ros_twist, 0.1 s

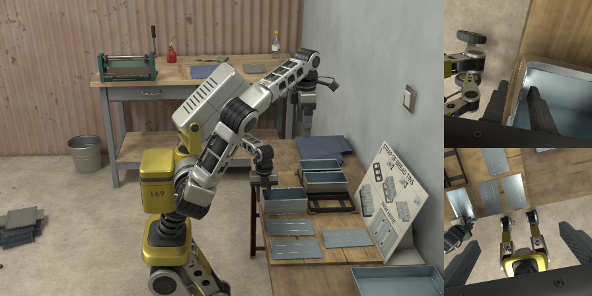R 399 -59 519, 0 0 -100, 0 -100 0, 110. L 320 231 69, 0 0 -100, 100 1 0, 28. Base. Camera 98 -1371 1095, 3 90 -44, 100 -4 -2

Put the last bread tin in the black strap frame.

right_twist: {linear: {x: 0.000, y: 0.000, z: 0.000}, angular: {x: 0.00, y: 0.00, z: 0.00}}
right_gripper: {position: 0.110}
left_twist: {linear: {x: 0.000, y: 0.000, z: 0.000}, angular: {x: 0.00, y: 0.00, z: 0.00}}
left_gripper: {position: 0.000}
cmd_vel: {linear: {x: 0.000, y: 0.000}, angular: {z: 0.00}}
